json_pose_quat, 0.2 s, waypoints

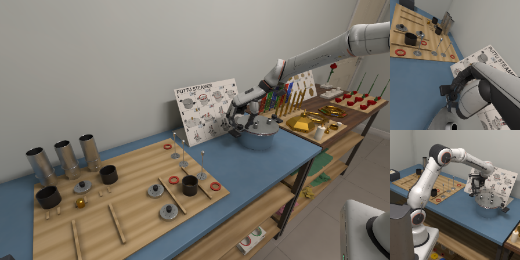R 625 -268 134, 0 -1 -100, 91 42 0, 36, tips 21 38 176, 34 95 178, 8 95 178, -14 57 94, -31 55 85. Base. Camera 383 532 571, 46 -73 -50, -84 -54 2
{"arm": {"position": [0.625, -0.268, 0.134], "rotation": [0.003, 0.537, 0.843, -0.005], "gripper": 0.036, "thumb": [0.021, 0.038, 0.176], "index": [0.034, 0.095, 0.178], "middle": [0.008, 0.095, 0.178], "ring": [-0.014, 0.057, 0.094], "little": [-0.031, 0.055, 0.085]}, "base": [0.000, 0.000, 0.000]}

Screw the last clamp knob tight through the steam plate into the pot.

{"arm": {"position": [0.626, -0.270, 0.134], "rotation": [0.000, 0.226, 0.974, 0.000], "thumb": [0.021, 0.039, 0.176], "index": [0.034, 0.094, 0.178], "middle": [0.008, 0.096, 0.178], "little": [-0.030, 0.055, 0.084]}}
